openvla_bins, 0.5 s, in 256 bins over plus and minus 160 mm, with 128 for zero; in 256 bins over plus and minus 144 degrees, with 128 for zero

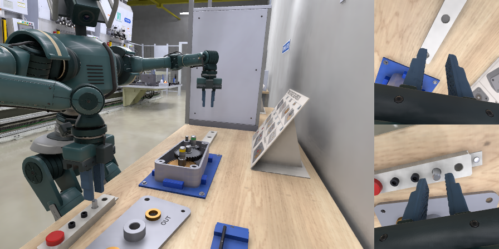R -211 150 509, -3 97 23, 28 -21 94, 24. L 97 -94 1042, -3 97 24, 100 3 -2, 28. Base. Camera 338, 3 -97 -24

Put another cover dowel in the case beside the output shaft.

127 144 132 128 128 128 56 128 128 128 128 128 128 64 128 128 128
